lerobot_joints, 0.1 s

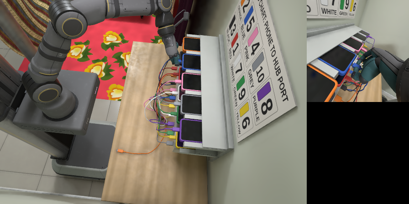R joints -42 33 -9 73 139 -83 -39, 533 174 239, 42 -4 -91, 1 -100 4, 3, tips 14 28 90, 15 49 92, 6 37 53. Torso joints 528. Base. Camera 459 -325 832, -1 46 -89, 99 10 4
{"j1.pos": -42.4, "j2.pos": 32.9, "j3.pos": -8.6, "j4.pos": 73.1, "j5.pos": 139.0, "j6.pos": -83.0, "j7.pos": -39.1, "grip.pos": 3, "thumb_x.pos": 14.3, "thumb_y.pos": 27.9, "thumb_z.pos": 90.0, "index_x.pos": 15.4, "index_y.pos": 49.0, "index_z.pos": 92.1, "middle_x.pos": 5.6, "middle_y.pos": 37.5, "middle_z.pos": 52.8, "t1.pos": 527.6, "forward.pos": 0.0, "left.pos": 0.0, "turn_left.pos": 0.0}

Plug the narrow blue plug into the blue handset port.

{"j1.pos": -41.7, "j2.pos": 34.1, "j3.pos": -8.6, "j4.pos": 71.4, "j5.pos": 139.1, "j6.pos": -82.7, "j7.pos": -39.9, "grip.pos": 0, "thumb_x.pos": 18.3, "thumb_y.pos": 44.8, "thumb_z.pos": 81.0, "index_x.pos": 19.5, "index_y.pos": 31.1, "index_z.pos": 80.1, "middle_x.pos": 5.6, "middle_y.pos": 37.5, "middle_z.pos": 52.7, "t1.pos": 527.5, "forward.pos": 0.0, "left.pos": 0.0, "turn_left.pos": 0.0}
